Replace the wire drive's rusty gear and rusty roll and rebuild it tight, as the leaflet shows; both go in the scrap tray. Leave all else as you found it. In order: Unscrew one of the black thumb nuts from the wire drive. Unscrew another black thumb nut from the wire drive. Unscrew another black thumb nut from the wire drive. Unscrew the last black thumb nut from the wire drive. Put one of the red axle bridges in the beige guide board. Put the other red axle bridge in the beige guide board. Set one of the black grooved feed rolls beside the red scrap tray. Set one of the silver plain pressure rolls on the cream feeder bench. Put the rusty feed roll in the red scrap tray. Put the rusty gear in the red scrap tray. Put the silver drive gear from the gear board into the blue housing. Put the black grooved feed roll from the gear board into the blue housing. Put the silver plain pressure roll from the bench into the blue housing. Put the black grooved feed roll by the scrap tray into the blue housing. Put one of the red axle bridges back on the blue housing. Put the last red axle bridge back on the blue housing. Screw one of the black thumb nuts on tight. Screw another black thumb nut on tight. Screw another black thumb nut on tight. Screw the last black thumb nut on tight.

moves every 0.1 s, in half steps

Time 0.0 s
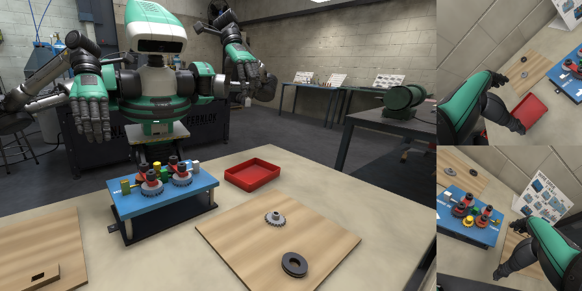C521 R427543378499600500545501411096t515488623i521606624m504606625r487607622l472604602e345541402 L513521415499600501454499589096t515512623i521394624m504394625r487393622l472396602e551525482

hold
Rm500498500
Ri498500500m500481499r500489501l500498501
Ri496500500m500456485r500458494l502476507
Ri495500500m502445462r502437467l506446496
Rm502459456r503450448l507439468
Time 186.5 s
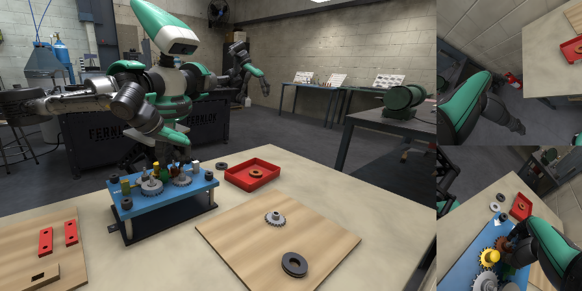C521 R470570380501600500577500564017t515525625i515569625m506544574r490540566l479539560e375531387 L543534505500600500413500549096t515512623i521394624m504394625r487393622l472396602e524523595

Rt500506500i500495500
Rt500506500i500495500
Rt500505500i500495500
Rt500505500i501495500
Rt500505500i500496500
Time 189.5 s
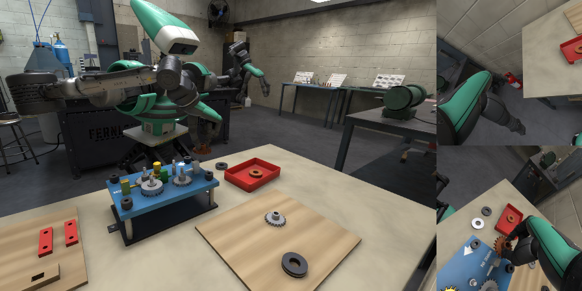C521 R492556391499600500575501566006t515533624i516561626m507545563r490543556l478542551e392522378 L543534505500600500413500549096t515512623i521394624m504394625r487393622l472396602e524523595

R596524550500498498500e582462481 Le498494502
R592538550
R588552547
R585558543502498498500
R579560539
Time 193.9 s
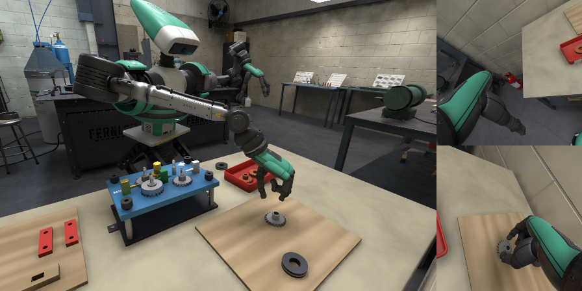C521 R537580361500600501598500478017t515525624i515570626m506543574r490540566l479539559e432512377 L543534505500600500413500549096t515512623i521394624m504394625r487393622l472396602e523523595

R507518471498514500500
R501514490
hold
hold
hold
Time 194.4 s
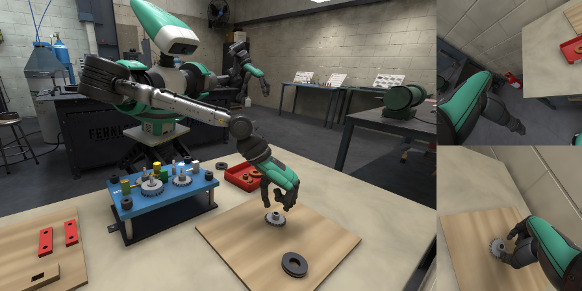C521 R537582357500600500596500472017t515525624i515570626m506543574r490540566l479539559e434513378 L543534505500600500413500549096t515512623i521394624m504394625r487393622l472396602e523523595

R502516502
R502532502500502498500
R502534502e504520498
R500524500500500500500e500518498
R500512500e498514498
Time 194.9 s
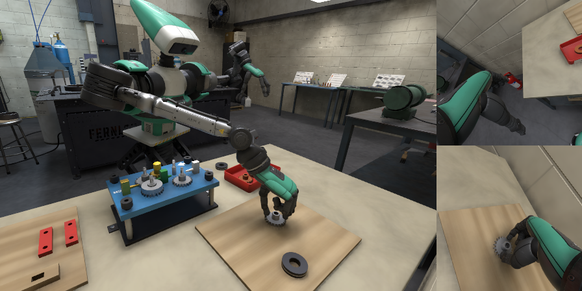C521 R538589357500600500596500472017t515525624i515570626m506543574r490540566l479539559e435516377 L543534505500600500413500549096t515512623i521394624m504394625r487393622l472396602e523523595

Re502504500
hold
R500498500
hold
hold
Rt500505500i500493500
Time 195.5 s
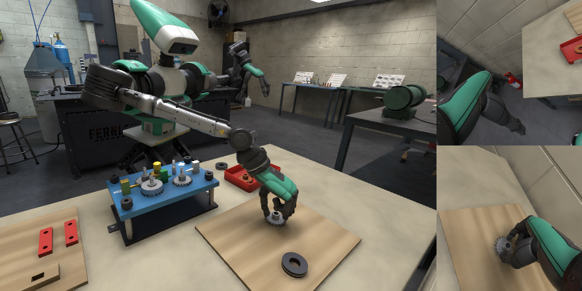C521 R538589357500600500596500472017t515525624i515570626m506543574r490540566l479539559e435517377 L543534505500600500413500549096t515512623i521394624m504394625r487393622l472396602e523522595

hold
Rt500505500i500493500
Rt500505500i500492500
Rt500504500i501493500
Rt500502499i501494498
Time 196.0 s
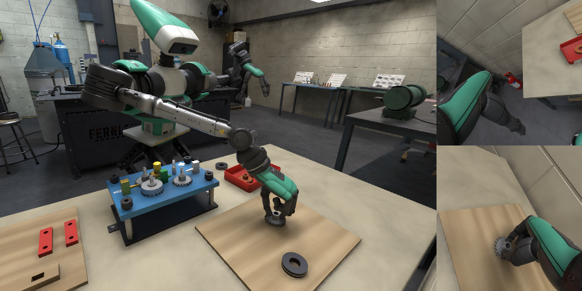C521 R538589357500600500596500472008t515530625i515562627m506543574r490540566l479539559e435517377 L543534505500600500413500549096t515512623i521394624m504394625r487393622l472396602e523522595

Rt501509497i502489496m500500498r500500498l500500499
Rt502516495i503484494m500500497r500500497l500500497
Rt502519494i503483494m500500497l501500497
Rt502519494m500500497r500500497
Ri502483493m500500497r500500497l501501498
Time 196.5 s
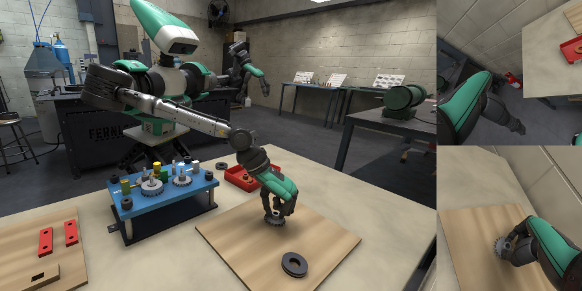C521 R538589357500600500596500472006t515531624i517559626m506544571r490540563l479539556e435517377 L543534505500600500413500549096t515512623i521394624m504394625r487393622l472396602e523522595

Rm500500497l500500498
Rm500500497r500500497l500500498
R500498500m500500497l500500498
R500494500i502483494m500500497r500501497l500501498
R500484500
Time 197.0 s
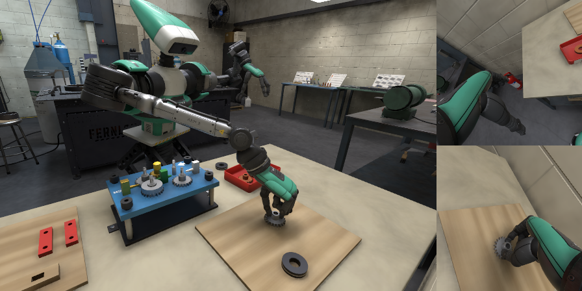C521 R538589357500600500596500472006t515531624i517560626m506544566r490541558l479540553e435517377 L543534505500600500413500549096t515512623i521394624m504394625r487393622l472396602e523522595

R500470500t503518494m500500497r500501498l500501498
R500460500
R500458500
R498468500i502482493m500501499r499501499l500501499
hold
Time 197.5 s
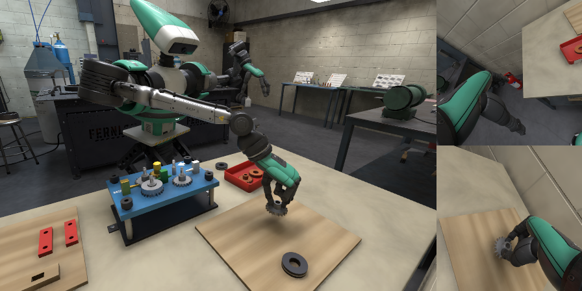C521 R538580357500600500596500472006t516531624i516560626m506544563r490542556l478542551e433514377 L543534505500600500413500549096t515512623i521394624m504394625r487393622l472396602e523522595

hold
R500498502
hold
R492490505500496500500
R475476509500488500500
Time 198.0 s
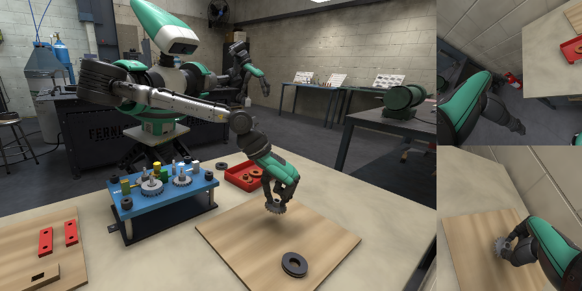C521 R537579358500600500596500474006t517531624i516560626m506545563r490542556l478542551e432514377 L543534505500600500413500549096t515512623i521394624m504394625r487393622l472396602e523522595

R455456513500478500500
R438440519500470500500
R426430524500464500500t500517494r500501500
R421428527500460500500e421498499 Le500500502
R417434529502460500500
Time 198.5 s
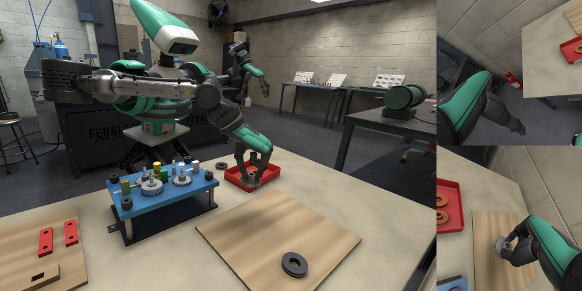C521 R519563364501600499600499504006t517531624i516560626m506545563r490543556l478542551e414514375 L543534505500600500413500549096t515512623i521394624m504394625r487393622l472396602e523522595

R411444532502460502500
R405460531502462502500
R401476533502462502500
R397488534502460502500
R397496534500460502500
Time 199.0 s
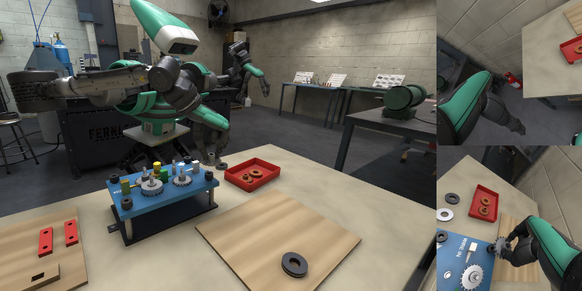C521 R493555372502600500593499538006t517531624i516560626m506545563r490543556l478542551e394520378 L543534505500600500413500549096t515512623i521394624m504394625r487393622l472396602e523522595

R397502536500460502500t499517495
R397506536502462504500
R411504530502466504500
R432502522502474502500e464528524
R457502515502482502500e481520512
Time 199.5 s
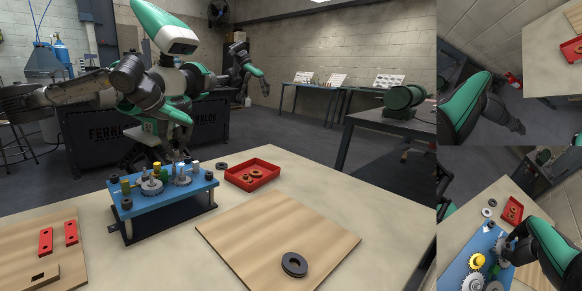C521 R471556380502600500578499563006t515531624i516560626m506545563r490543556l478542551e378529385 L543534505500600500413500549096t515512623i521394624m504394625r487393622l472396602e523522595

hold
hold
R500500500
hold
R498506502
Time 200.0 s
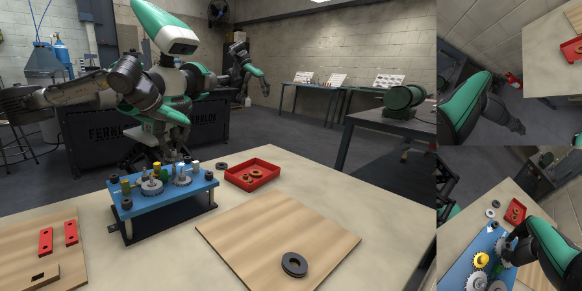C521 R470557381501600501576499564006t515531624i516560626m506545563r490543556l478542551e377530386 L543534505500600500413500549096t515512623i521394624m504394625r487393622l472396602e523522595

R500518502
R500528502
R502530502498500500500
R500526500
R500518500
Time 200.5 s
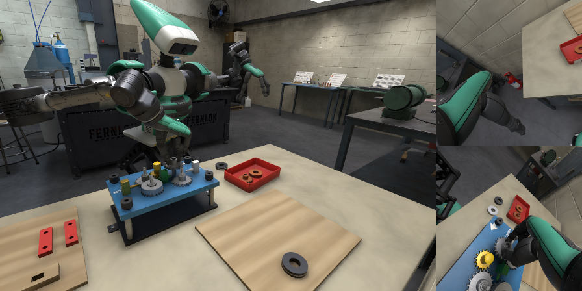C521 R470564381500600500577500564006t515531624i516560626m506545563r490543556l478542551e376531386 L543534505500600500413500549096t515512623i521394624m504394625r487393622l472396602e523522595

R500510500
hold
hold
hold
R500508500
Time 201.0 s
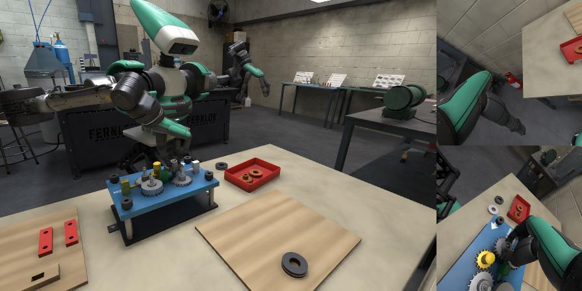C521 R470565381500600500577500564006t515531624i516560626m506545563r490543556l478542551e376531386 L543534505500600500413500549096t515512623i521394624m504394625r487393622l472396602e523522595

R498518500
R498520500
R500514500
hold
hold
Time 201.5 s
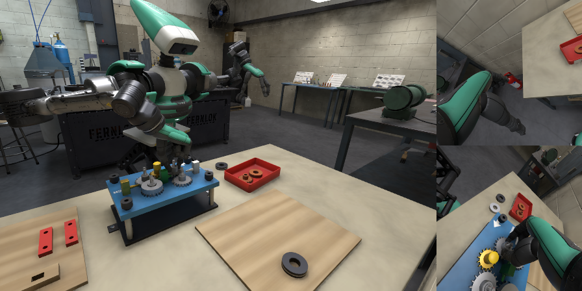C521 R470569381500600500577500564006t515531624i516560626m506545563r490543556l478542551e376531387 L543534505500600500413500549096t515512623i521394624m504394625r487393622l472396602e523522595

hold
R500504500
R500508500
R500506500
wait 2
Rt500509497i501491497
Rt500501500i500500501
R500500500t500499500i500501500
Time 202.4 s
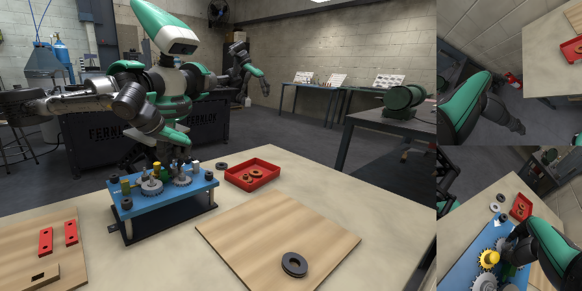C521 R470570381500600500577500564007t515530624i515560626m506545563r490543556l478542551e375531387 L543534506500600500413500549096t515512623i521394624m504394625r487393622l472396602e523522595

R500498500t500499500i500502500
R500498500t500498500i500502499
R500496500t500498500i500502500
R500488500t500492500i500509500m500499504r500499502l500499503
R500478500500502500500t500488500i500514500r500498506
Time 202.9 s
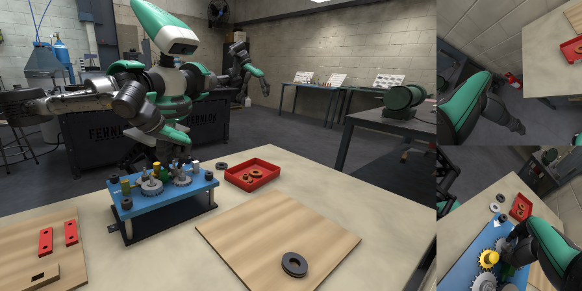C521 R470569381500600500577500564012t515527624i516563626m506545563r490543556l478542551e376531387 L543534505500600500413500549096t515512623i521394624m504394625r487393622l472396602e523522595

R500460500500510500500t500484500i500517500m500499508r500500505l501498506
R506450497500516500500t500489500m500499507r500499503l500499503
R522458481500520500500t500495500m500500506r500500502l501498503
R544472463500524500500r500500502l501499503
R565486448500528500500m500501502r500500502
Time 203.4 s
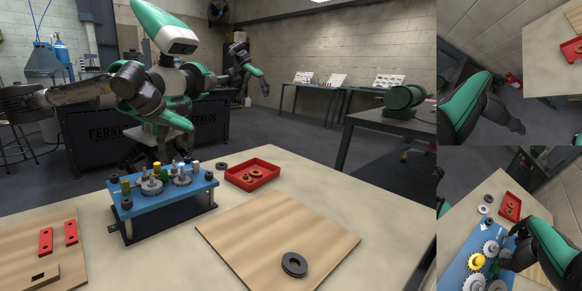C521 R475559377500600500585500552036t515511625i516582626m506543573r490541563l479539557e379529385 L543534506500600500413500549096t515512623i521394624m504394625r487393622l472396602e523522595

R577492437500532500500r500500502
R581496433500536500500r500500502l500500501
R581500433500536498500
R581508433498536498500r500499501e564466479 Le502500500
R581516433498536498500r500499501e569466484
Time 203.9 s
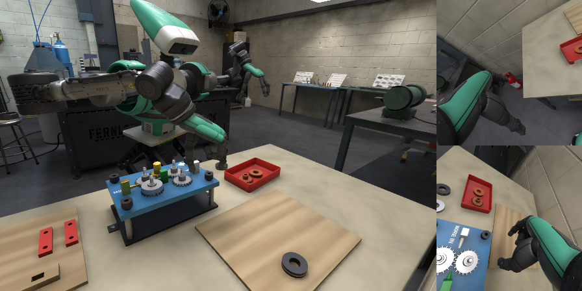C521 R496559359499600501597500523036t515512625i516582626m506544574r490541565l479539559e396520377 L543534505500600500413500549096t515512623i521394624m504394625r487393622l472396602e523523595

R579524433498536498500
R577536435498536500500
R577540437498536498500
R575542437498536498500
R573544437498536498500e587494500
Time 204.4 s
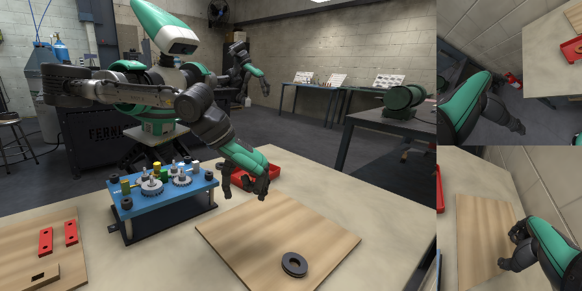C521 R516567342499600501600501491036t515512625i516582626m506544574r490540566l479539559e416516375 L543534505500600500413500549096t515512623i521394624m504394625r487393622l472396602e523523595

R575544437498536498500e595496507
R575544437496536498500
R574544439498534500500
R559542449498528500500
R542540463496520498500
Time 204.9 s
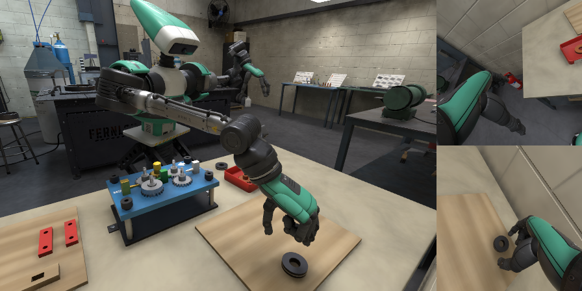C521 R535579327499600501592501462036t515512625i516582626m506544574r490540566l479539559e443520380 L543534505500600500413500549096t515512623i521394624m504394625r487393622l472396602e523523595

R522536479496512498500
R507530491
R500518496
hold
hold
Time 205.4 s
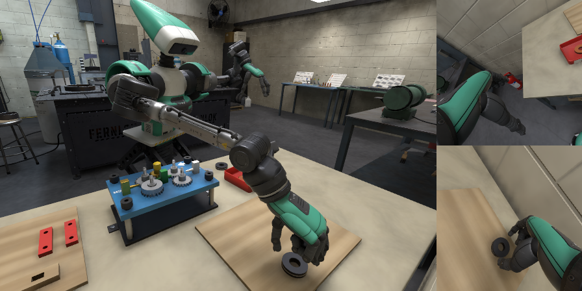C521 R538585324500600500590500457036t515512625i516582626m506544574r490540566l479539559e449524382 L543534505500600500413500549096t515512623i521394624m504394625r487393622l472396602e523523595

hold
R500516500
R500530500
R500532502
R500522502
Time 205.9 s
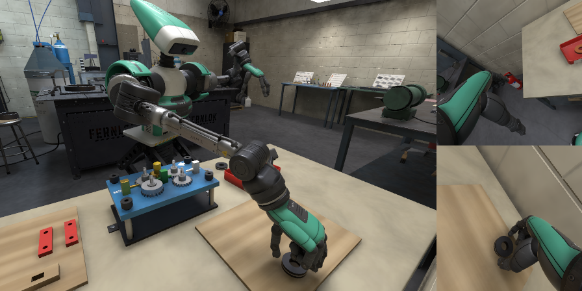C521 R538590324500600500590500457036t515512625i516582626m506544574r490540566l479539559e450527382 L543534505500600500413500549096t515512623i521394624m504394625r487393622l472396602e523523595

R500512500
hold
hold
Ri499501499
hold
hold
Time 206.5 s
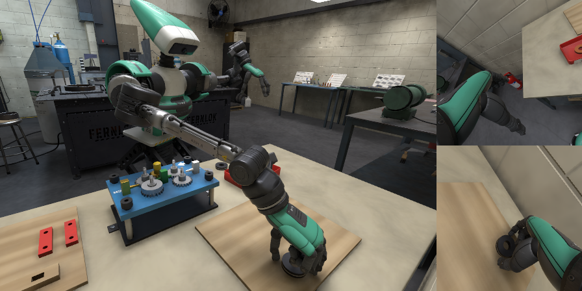C521 R538591324500600499590500457037t515512625i515582625m506544574r490540566l479539559e450527382 L543534505500600500413500549096t515512623i521394624m504394625r487393622l472396602e523523595

hold
R498500500
hold
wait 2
Rt500505500i501495501
hold
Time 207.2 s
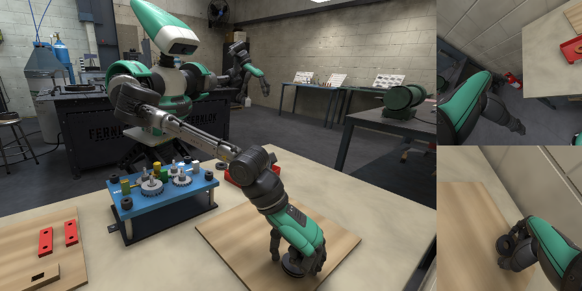C521 R538591324500600499590500457034t515514625i515581626m506544574r490540566l479539559e450527382 L543534505500600500413500549096t515512623i521394624m504394625r487393622l472396602e523523595

Ri500495500
R500502500500498500500t500504500i500495500
Rt500504500i500495500
Ri500499500
Rt500503499i501495499
Rt500510498i501488498m500500497r500500497l500501498
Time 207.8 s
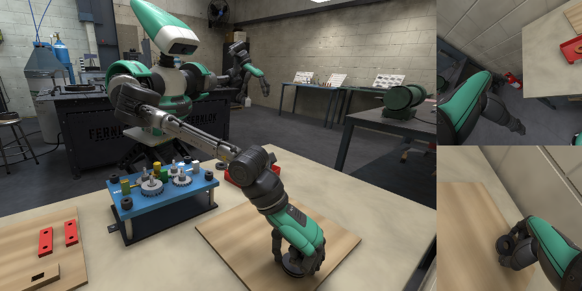C521 R538591324500600499591500458029t515517625i515578626m506544574r490540566l479539559e450528382 L543534506500600500413500549096t515512623i521394624m504394625r487393622l472396602e523523595

Rt501516497i502482497l501500497
Rt501517497i502482497m500500497r500500497l501501497
Rt501517497i502482497m500500497r500500497l501501498
R498498500m500500497r500500497l501500498
R498496500m500500497r500500497l500500498
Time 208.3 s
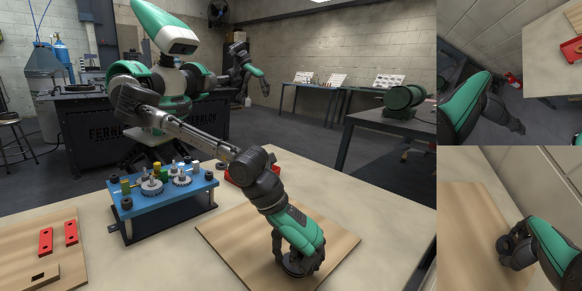C521 R538591324500600499591500458027t515519624i515576625m506544569r490540561l479540555e450527382 L543534505500600500413500549096t515512623i521394624m504394625r487393622l472396602e523523595

R500486500m500500497r500500497l500500498
R500470500
R500458500t502518496m500500497r500501497l500501498
R500456502e496472500
R500468502m500500497l500501498
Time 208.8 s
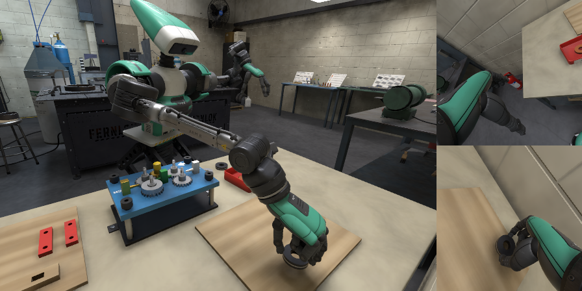C521 R538584324500600500591500458026t515519624i515576625m506544565r490541557l479541552e449524382 L543534505500600500413500549096t515512623i521394624m504394625r487393622l472396602e523523595

R500482500
R500496500t501517497i502482496m500501498r499501499l500501499
hold
hold
Rr500502499
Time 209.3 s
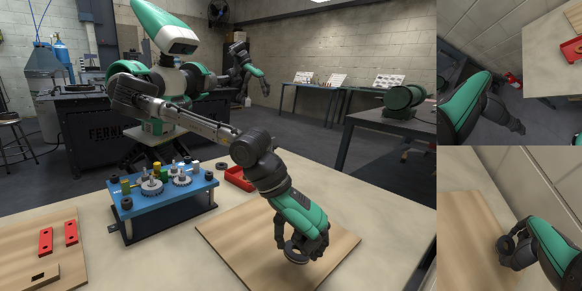C521 R538582324500600500591500458027t515518624i515575625m506545562r490542556l478542551e449522382 L543534505500600500413500549096t515512623i521394624m504394625r487393622l472396602e523523595

hold
R500496502
hold
hold
hold
R492486505500498500500
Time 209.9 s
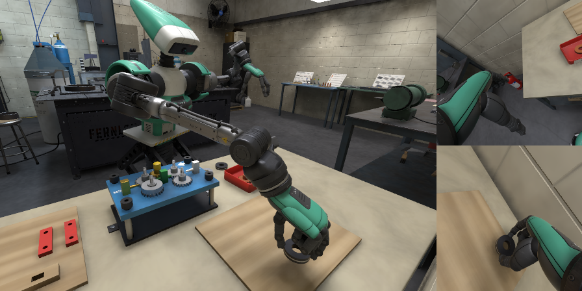C521 R538582324500600500591500458027t515518624i515575625m506545562r490543556l478542551e449522382 L543534505500600500413500549096t515512623i521394624m504394625r487393622l472396602e523523595

R481474510500492500500
R456464521500484500500
R431462534500478500500
R414460544502474500500
R409458548502470500500
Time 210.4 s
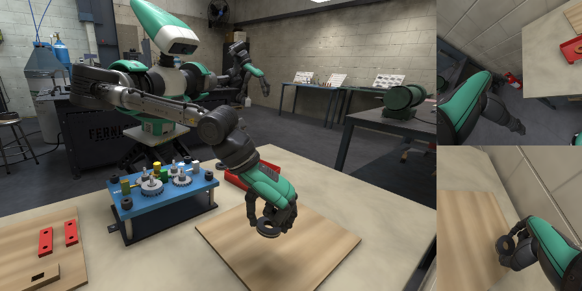C521 R523573332500600499597500474027t515518624i515575625m506545562r490543556l478542551e428516376 L543534505500600500413500549096t515512623i521394624m504394625r487393622l472396602e523523595

R409456548502468500500e390494492
R409456548502468500500e399502499
R409456548502468502500e406512507
R407458549502470502500e413520512
R407462549502470502500e417524517
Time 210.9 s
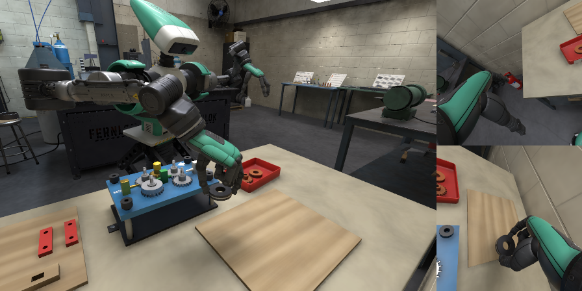C521 R499562345501600499600499502027t515518624i515575625m506545562r490543556l478542551e401518376 L543534505500600500413500549096t515512623i521394624m504394625r487393622l472396602e523523595

R405466549502468502500
R403474551502468502500
R403484551502468502500
R401494551502468502500
R401500551502468502500t502518497i501483497e438546539
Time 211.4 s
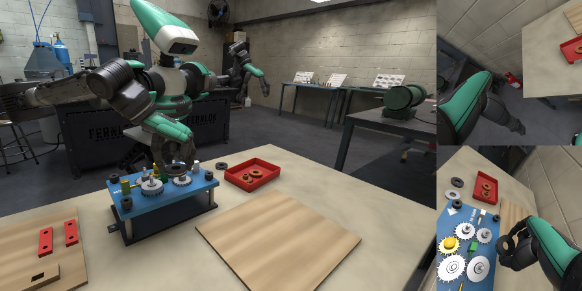C521 R473558359501600499595499530027t515518624i515575625m506545562r490543556l478542551e381527384 L543534505500600500413500549096t515512623i521394624m504394625r487393622l472396602e523523595

R401504551502470502500e444552540
R407504551502470502500
R424502541502476502500
R447502528502482502500
R472502515
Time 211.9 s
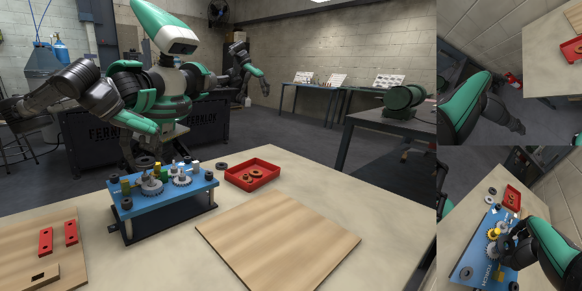C521 R454559369502600500587499550027t516518625i514576625m506545562r490543556l478542551e368538394 L543534506500600500413500549096t515512623i521394624m504394625r487393622l472396602e523523595

hold
hold
hold
R500512498
R500526498
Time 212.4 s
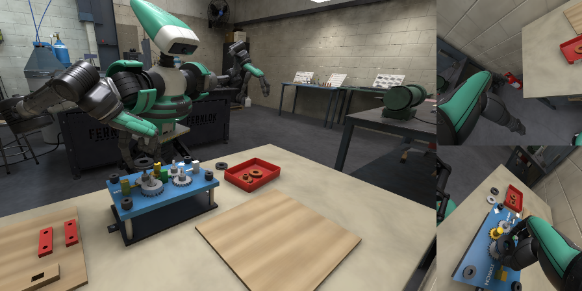C521 R453561369501600501587499550027t516518625i514576625m506545562r490543556l478542551e367538394 L543534505500600500413500549096t515512623i521394624m504394625r487393622l472396602e523523595

R500532498
R500530500
R500522500
R500514500t500518496
hold
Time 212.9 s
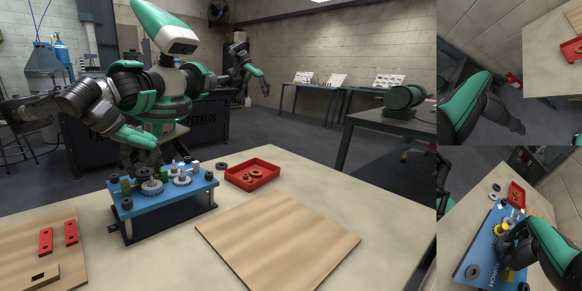C521 R453567369501600501587499550027t516519624i514576625m506545562r490543556l478542551e366539396 L543534505500600500413500549096t515512623i521394624m504394625r487393622l472396602e523523595

hold
hold
R500506500e504510500
R500514500e504508500
R500514500
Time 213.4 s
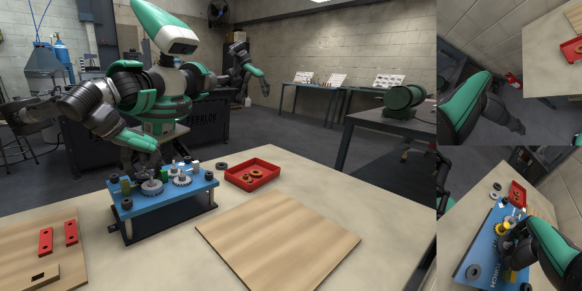C521 R453569369501600501587499550027t515519624i514576625m506545562r490543556l478542551e366540396 L543534505500600500413500549096t515512623i521394624m504394625r487393622l472396602e523523595

R500510500
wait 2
Rt500513498i502486498
Rt500504500i501495500
R500498500t500499500i500501500
Rt500499500i500501500
R500496500t500499500i500502500
R500492500t500498500i500502500
